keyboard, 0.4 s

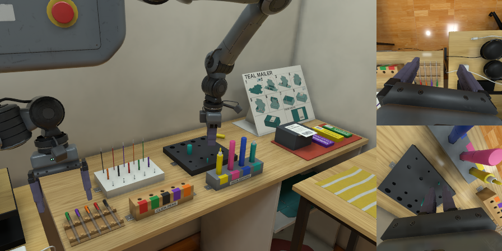R 95 507 1016, 0 100 0, 6 0 -100, 20. L -275 453 589, 15 97 -19, -93 7 -37, 94. Base. Camera 624, 1 40 92, 100 -2 0

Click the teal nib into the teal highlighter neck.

R> a8 f43 w2
